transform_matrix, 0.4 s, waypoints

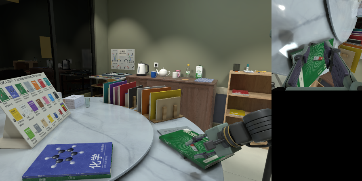R 687 3 49, 23 -73 -64, 19 -62 76, 37. Base. Camera 1038 490 379, -25 -95 -21, -97 25 1
matrix: 0.955 0.190 0.229 0.687 0.297 -0.616 -0.730 0.003 0.002 0.765 -0.644 0.049; gripper: 0.037
base: 0.000 0.000 0.000

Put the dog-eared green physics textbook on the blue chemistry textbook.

matrix: 0.956 0.104 0.275 0.534 0.294 -0.330 -0.897 0.032 -0.002 0.938 -0.346 0.040
